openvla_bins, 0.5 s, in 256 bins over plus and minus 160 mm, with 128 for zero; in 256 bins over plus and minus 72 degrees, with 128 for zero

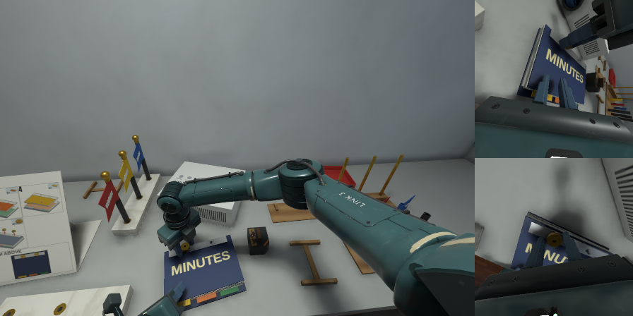R -159 268 596, -1 83 56, 58 -45 68, 36. L -153 334 495, 18 3 98, 77 -63 -12, 19. Base. Head -22 34. Camera 604, 0 -83 -56

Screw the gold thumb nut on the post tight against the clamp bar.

128 127 127 128 130 129 0 128 128 128 128 128 128 48 128 128 128 128 128
